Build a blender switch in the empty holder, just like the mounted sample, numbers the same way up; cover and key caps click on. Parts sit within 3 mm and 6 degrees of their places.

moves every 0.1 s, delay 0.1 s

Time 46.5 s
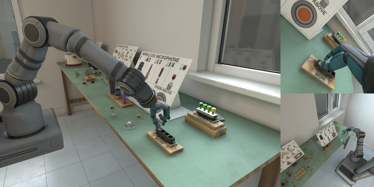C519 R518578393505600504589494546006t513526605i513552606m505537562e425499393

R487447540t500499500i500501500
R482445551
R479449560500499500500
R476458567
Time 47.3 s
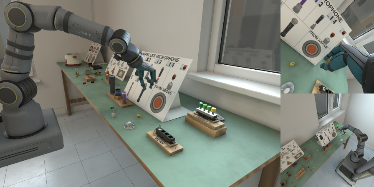C519 R507553425505600504588493547007t513525605i513553606m505537562e407489405

R471495581
R471498580501498500500
R471499580
R472500580
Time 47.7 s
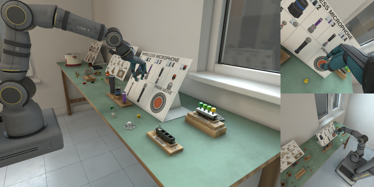C519 R496551453506600504587493549007t513525605i513553606m505537562e401488409

R472500581500499500500
R472499581500499500500
R472499581500498500500
R472500580
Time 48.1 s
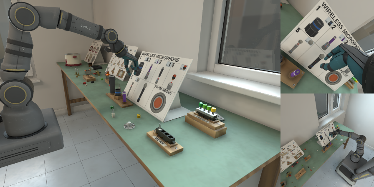C519 R487551479505600503586494550007t513525605i513553606m505537562e403489416

R471502580
R471505580501499500500
R472511579
R473518577501499499500
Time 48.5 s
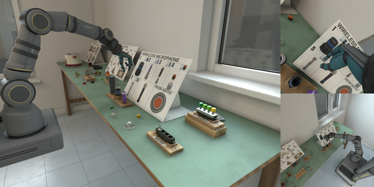C519 R478551504505600503586494551007t513525605i513553606m505537562e407494428

R474528574
R475538569501498499500
R477546562
R480550553
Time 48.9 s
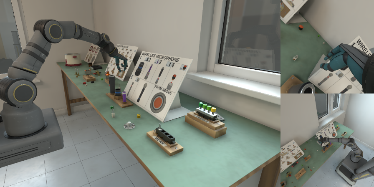C519 R470560527505600504585493552007t513525605i513553606m505537562e409504443

R485547541
R491540526
R496528513
hold
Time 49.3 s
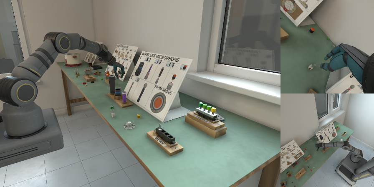C519 R465575540506600504585493553007t513525605i513553606m505537562e409514452

hold
hold
hold
hold
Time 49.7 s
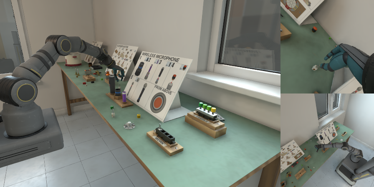C519 R464577541506600504584493553007t513525605i513553606m505537562e409514453

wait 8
R500509496499500500500
R499517495t500505500i500497500
R499523495t500507500i500495500
R500520497i500494500
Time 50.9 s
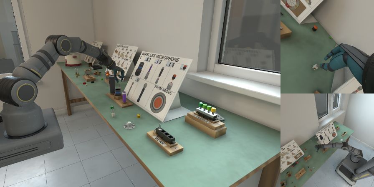C519 R464580540506600504584493553005t513527605i513552606m505537562e409515453

R500514498t500507499i501494500
Rt500506500i501494500
Rt500505499i501494499
Rt500504498
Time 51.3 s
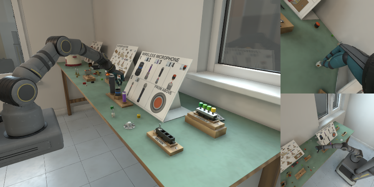C519 R464585540506600504584493553000t513533605i514547606m505537562e409515454

R501500499t501506497i501493497m500500497
Rt501507497i501494497
Rt501509498i501493498
Rm500500497
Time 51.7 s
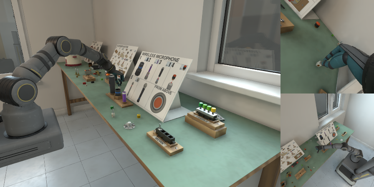C519 R464585540506600504584493553000t512534604i514545606m505537560e409516454

hold
hold
R501489499i501491497m500500498
R502478497
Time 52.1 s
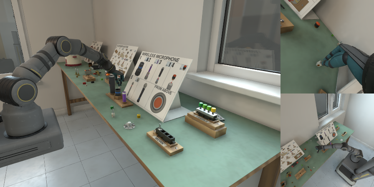C519 R464585540506600504584493553000t512535605i514546606m505537557e409515454

R508461491
R513450484
R521441475500501500500
R525438470500502500500
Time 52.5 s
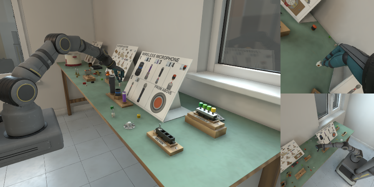C519 R466576538506600504584493553000t512534605i513546606m505537556e410512451

R528436466
R529436466500502500500
R528438467500503501500
R527441468
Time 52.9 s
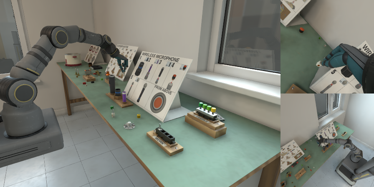C519 R475554527506600504586493551000t512534605i513546606m505537556e412504441

R522451473499502500500
R518461478t502508497m500500499
R511476487500501500500
R506487493
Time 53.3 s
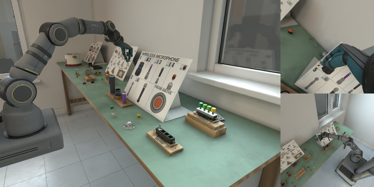C519 R481540519506600503587493550000t512534605i513546606m505537556e413502438

hold
hold
hold
hold
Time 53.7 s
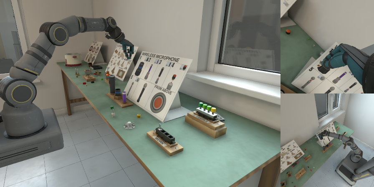C519 R483536518506600504587493549000t512534605i514546606m505537555e414502437

B499496500
B495487500
B489473500
B483460501
B479449501
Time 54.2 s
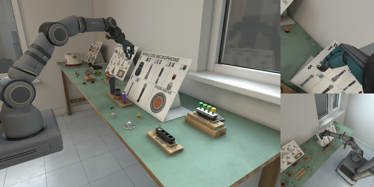C519 R484537513506600503587494549000t512534605i514546606m505537555e415502432

B476444501
B476442500
B477446500
B481453501
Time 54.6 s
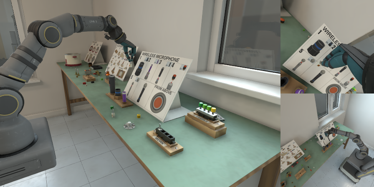C519 R488536486506600504587493549000t512534605i514546606m505537555e419502403

B485464501
B491477500
hold
Rt503508497i501492497
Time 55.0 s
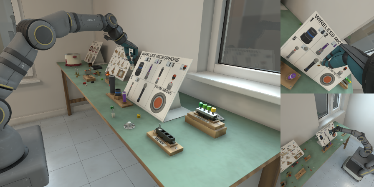C519 R490536472506600504587493549000t512534605i514546606m505537555e421502392

B500500501
B499498501
B498497500
B498496499
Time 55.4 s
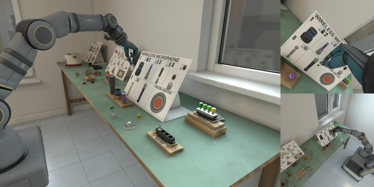C519 R490536472506600503587493549000t514534605i514546606m505537555e421502391

B498495500
B498494500
B497493500
B497492500
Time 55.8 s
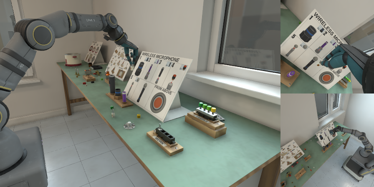C519 R490536470506600503587493549000t514534605i514546606m505537555e421502389

B497492500
B497492500
B496491500
B496490500
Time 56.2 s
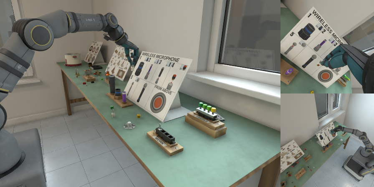C519 R491537466506600503587493549000t514534605i514546606m505537555e422502385

B496490500
B496490501
B495490501
Rt500508498 B495489500
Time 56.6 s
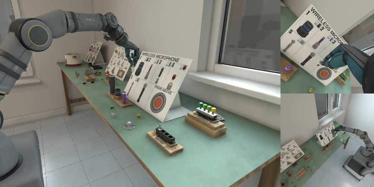C519 R491537462506600503587493549000t514534605i514546606m505537555e423502381

B495489500
B496489500
B496490500
B496490500
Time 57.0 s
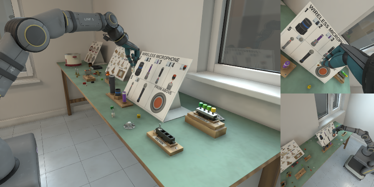C519 R492536458506600504587493549000t513534605i514546606m505537555e423502377

B496490500
B496490500
B496491500
B496491500
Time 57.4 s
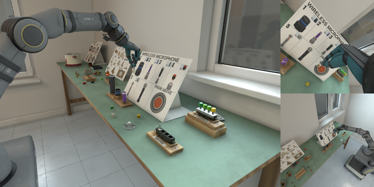C519 R493536453506600503587493549000t513534605i514546606m505537555e424502372

B496492500
B497492500
B497493500
B498494500
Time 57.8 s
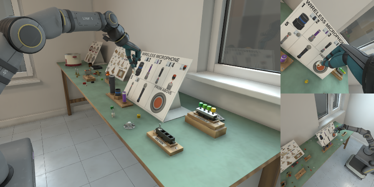C519 R493536450506600503587493549000t513534605i514546606m505537555e425502368

B498495500
B498495500
B498496500
B499497500
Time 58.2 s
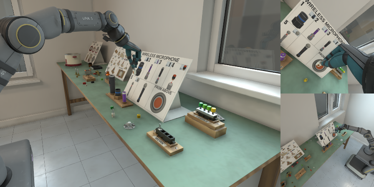C519 R494537447506600503587493549000t513534605i514546606m505537555e425502366

hold
hold
hold
hold
hold
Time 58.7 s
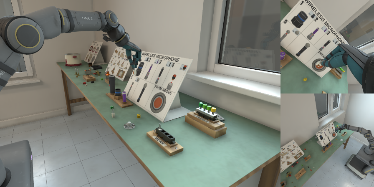C519 R494536447506600503587493549000t513534605i514546606m505537555e425502366

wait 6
Rt502509497
hold
hold
hold
hold
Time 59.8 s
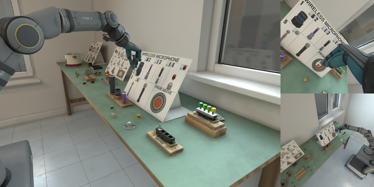C519 R494536447506600503587493549000t513534605i514546606m505537555e425502366

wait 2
R502490496
R504483491
R511490476
R518507460500501500500
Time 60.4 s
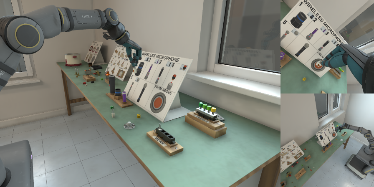C519 R495533445506600504587493549000t513534605i514546606m505537555e425501365

R525525446
R528536439
R529540436500502500500
R529542435
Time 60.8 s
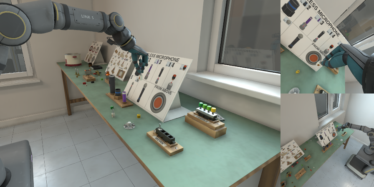C519 R503542427506600504587493549000t513534605i514546606m505537555e424495355

R528543435500502500500
R528543435500502500500
R529543436500502500500
R529543437
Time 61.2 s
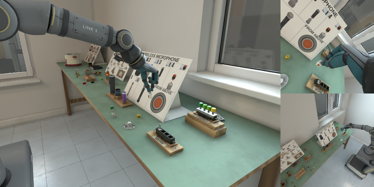C519 R512556407506600504588493547000t513534605i514546606m505537555e425493347

R526542442499502500500
R523539449
R516534464
R510528478
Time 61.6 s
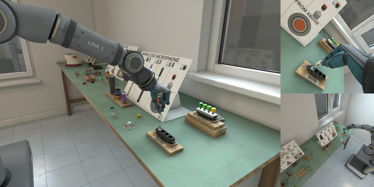C519 R520569390506600503589493545000t513534605i514546606m505537555e430495343

R504518491
hold
R500503499
hold
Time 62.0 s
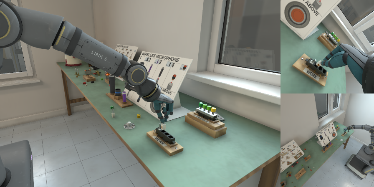C519 R521573388506600503589493545000t513534605i514546606m505537555e432496342

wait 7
R500500501
hold
hold
hold
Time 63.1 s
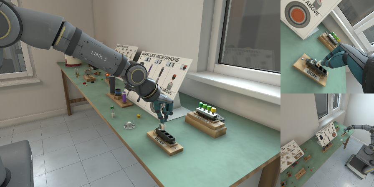C519 R521574388506600503589493545000t513534605i514546606m505537555e432496342

hold
R501501499501498500500
R501503498501495500500
R501504498502494500500
R500506498
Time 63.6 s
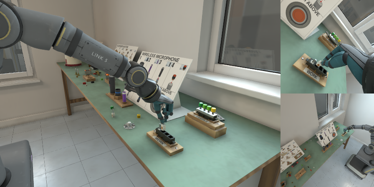C519 R521574388506600504587493548000t513534605i514546606m505537555e433496340

R500506499
R500508500
R500508500
R500508500
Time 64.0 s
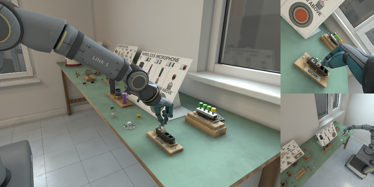C519 R521577388506600505586492550000t513534605i514546606m505537555e434497339

R500507500
R500507500
R501507500
R501507500
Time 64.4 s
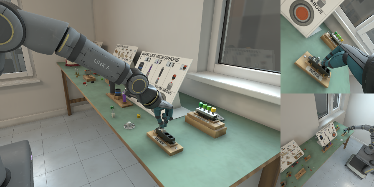C519 R521579388506600505586492550000t513534605i514546606m505537555e435498339

R501506500
R500506500
Rt500508497
hold
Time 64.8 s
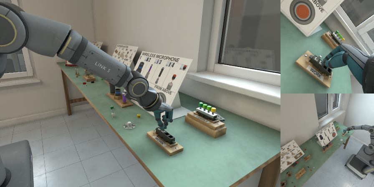C519 R521581388506600505586492550000t513534605i514546606m505537555e436498340

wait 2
Rt501504499i501496499
Rt501500500i500501500
Rt500499500
Rt500498500i500502500
Rt500498500i500502500
Rt500497500i500503500
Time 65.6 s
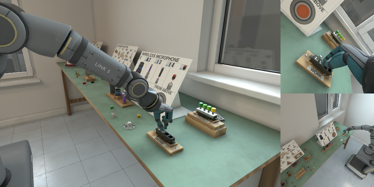C519 R521581388506600505586492550000t513532605i514548606m505537555e436498340

Rt500494500i499505500m500500502
Rt500495500
Rm500498504
Ri500501499m500498504
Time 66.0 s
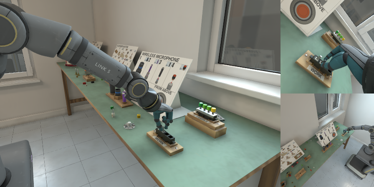C519 R521581388506600505586492550004t512528605i513552606m505537556e436498340

Rm500499503
Rm500500502
R499494501
R496483504m500501501
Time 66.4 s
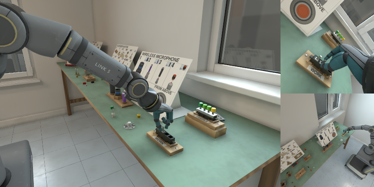C519 R521581388506600505586492550005t513526605i513552605m506535560e436498340

R484476514500501500500m500501501
R468476528499502500500
R452481543499503500500m500501501
R441488552499505500500
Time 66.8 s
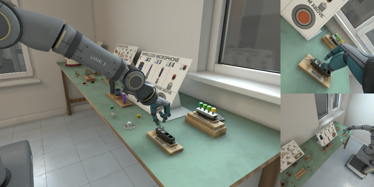C519 R515575393506600504587492549005t513526605i513553605m506536561e428494344

R436494556500506500500
R434497558500506500500
R434498559500506501500
R433498560500506501500
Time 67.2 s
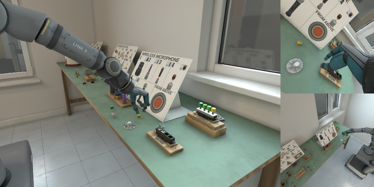C519 R498573408507600504589493545006t513526605i513553605m506537562e417491351

R435499558500506500500
R439501555500505500500
R450506545500504500500
R466513530e493507517
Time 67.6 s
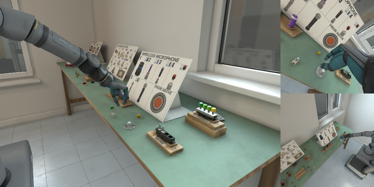C519 R475573428506600503592493538006t513526605i513553605m506537562e407492359

R481515516e498506512
R492512507
hold
hold
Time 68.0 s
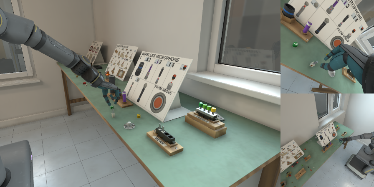C519 R468576434506600502593493537006t513526605i513553605m506537562e406493362

hold
hold
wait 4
R500508503
R500516507500501500500t500504499i500499500
